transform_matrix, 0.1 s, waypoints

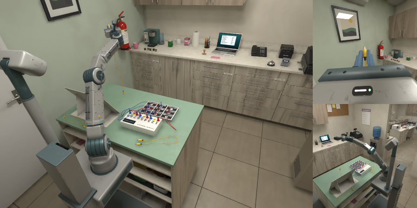R 728 361 685, 60 78 18, 80 -61 0, 12. Base. Camera -372 -651 996, 70 42 -58, 47 -88 -6
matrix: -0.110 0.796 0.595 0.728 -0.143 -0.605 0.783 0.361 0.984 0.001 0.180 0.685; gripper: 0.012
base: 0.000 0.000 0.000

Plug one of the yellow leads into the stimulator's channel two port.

matrix: -0.104 0.796 0.596 0.727 -0.137 -0.605 0.784 0.361 0.985 0.000 0.172 0.685; gripper: 0.000
